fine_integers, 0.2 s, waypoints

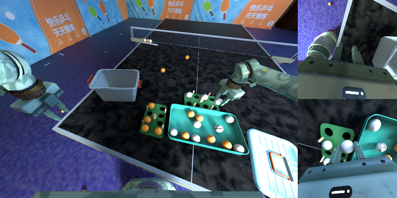R 539 -414 846, 0 1 -100, -97 -24 0, 38. L 379 348 960, 0 0 -100, 97 -22 0, 30. Base. Head 0 50. Camera 172 0 1299, 64 0 -77, 0 -100 0
53879,-41368,84556,-24642,19392,105,3841,37939,34809,95963,-24560,-19585,1,2987,0,0,0,10,8724

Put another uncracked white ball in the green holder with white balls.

53880,-42368,81556,-24655,19407,-3,3665,37868,34883,95988,-24556,-19592,5,2987,24,-47,10,5,8723
